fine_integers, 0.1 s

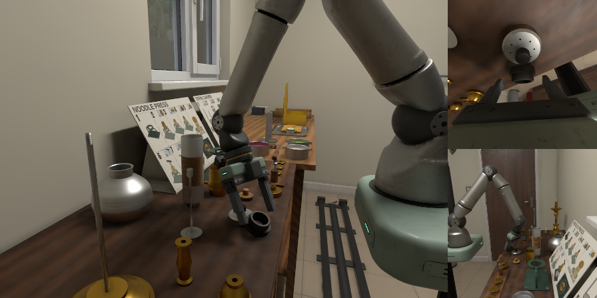R 366 97 49, -40 25 -88, -53 -85 0, 84. Base. Camera 272 661 350, 29 -92 -26, -95 -30 1
36614,9666,4919,-28096,8051,7075,8384,0,0,0

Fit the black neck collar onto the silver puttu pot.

36555,9656,3067,-28173,7880,7088,8384,1,-2,0
